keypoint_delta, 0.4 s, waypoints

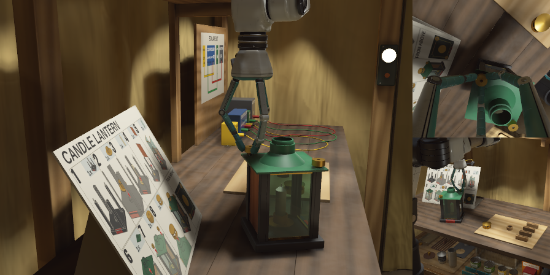R 93 217 883, 0 100 0, 99 0 -16, 19, tips 0 -16 199, 14 8 199, -14 7 199. Camera 402, 0 22 98, 100 0 0

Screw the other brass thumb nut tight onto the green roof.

R500500499529501516471500486t500517494i477488490m522486490
